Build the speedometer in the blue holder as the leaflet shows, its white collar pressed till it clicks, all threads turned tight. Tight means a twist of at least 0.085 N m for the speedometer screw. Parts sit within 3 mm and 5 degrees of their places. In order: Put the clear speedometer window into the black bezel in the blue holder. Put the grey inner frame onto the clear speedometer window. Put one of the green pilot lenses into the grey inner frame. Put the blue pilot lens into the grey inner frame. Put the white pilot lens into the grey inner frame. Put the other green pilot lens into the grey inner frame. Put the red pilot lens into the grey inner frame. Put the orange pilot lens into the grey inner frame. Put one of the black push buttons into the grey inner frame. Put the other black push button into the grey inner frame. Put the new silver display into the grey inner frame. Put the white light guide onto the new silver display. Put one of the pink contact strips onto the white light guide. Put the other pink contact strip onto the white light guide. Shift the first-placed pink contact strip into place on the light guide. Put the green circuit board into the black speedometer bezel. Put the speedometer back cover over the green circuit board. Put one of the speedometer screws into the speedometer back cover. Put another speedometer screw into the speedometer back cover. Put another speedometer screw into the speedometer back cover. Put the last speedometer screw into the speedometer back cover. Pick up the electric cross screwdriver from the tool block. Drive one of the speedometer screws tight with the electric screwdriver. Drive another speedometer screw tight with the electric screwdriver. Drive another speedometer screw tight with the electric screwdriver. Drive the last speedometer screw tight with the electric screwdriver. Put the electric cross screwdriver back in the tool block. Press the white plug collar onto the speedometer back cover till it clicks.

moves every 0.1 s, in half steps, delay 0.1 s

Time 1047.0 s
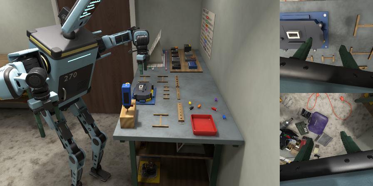C526 R395630442500600500570500572070e319583432 L501631591500600499536501593070e487578667

hold
hold
hold
hold
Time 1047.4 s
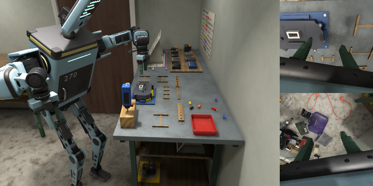C526 R395630442500600500570500572070e319583432 L501631591500600500536500593070e487578667

hold
hold
hold
hold
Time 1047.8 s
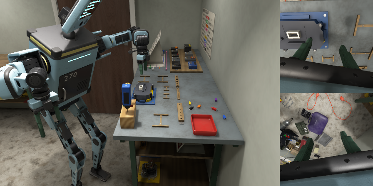C526 R395630442500600500570500572070e319583432 L501631591500600500536500593070e487578667

done
